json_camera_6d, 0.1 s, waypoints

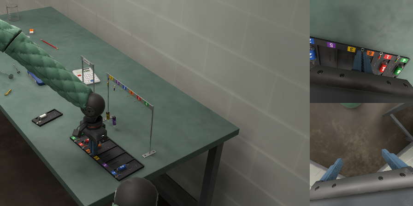R -51 365 881, -7 84 54, 1 -54 84, 110. L -233 183 1495, -7 84 54, -68 -43 59, 3. Camera 998, 7 -84 -54
{"right": {"position": [-0.051, 0.365, 0.881], "rotation": [-0.997, -0.066, -0.030, 0.010, -0.538, 0.843], "gripper": 0.110}, "left": {"position": [-0.233, 0.183, 1.495], "rotation": [-0.729, 0.328, -0.601, -0.682, -0.433, 0.590], "gripper": 0.003}}

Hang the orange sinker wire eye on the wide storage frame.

{"right": {"position": [-0.052, 0.365, 0.881], "rotation": [-0.997, -0.065, -0.029, 0.010, -0.539, 0.843], "gripper": 0.110}, "left": {"position": [-0.233, 0.183, 1.495], "rotation": [-0.740, 0.325, -0.589, -0.670, -0.438, 0.600], "gripper": 0.002}}
